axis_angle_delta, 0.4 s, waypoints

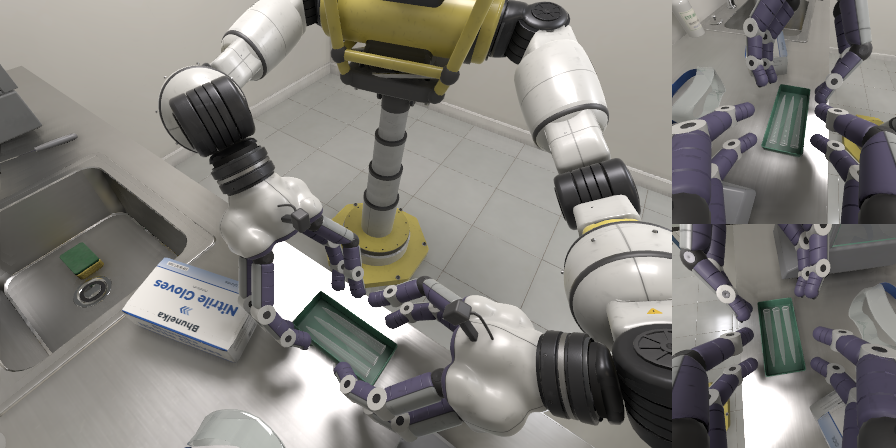R 895 124 80, 22 55 -80, 93 -37 0, 98, tips 29 -63 235, 29 61 235, -29 61 235, -29 -61 235. L 920 232 82, -3 -78 -63, -100 4 0, 99, tips 29 63 235, 29 -62 235, -29 -62 235, -29 62 235. Camera 1114 249 598, -59 -26 -77, -41 91 0

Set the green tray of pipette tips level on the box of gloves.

right position: 0.1 0.2 -3.1; rotation: 0.69 -0.71 -0.15 0.2; gripper: 8.5; thumb: 0.0 0.9 -0.1; index: 0.0 -1.1 -0.1; middle: 0.0 -1.1 -0.1; ring: 0.0 1.1 -0.1
left position: 0.0 -0.2 -3.0; rotation: -0.90 -0.03 0.44 0.2; gripper: 8.8; thumb: 0.0 -0.9 -0.1; index: 0.0 1.0 -0.1; middle: 0.0 1.0 -0.1; ring: 0.0 -1.0 -0.1
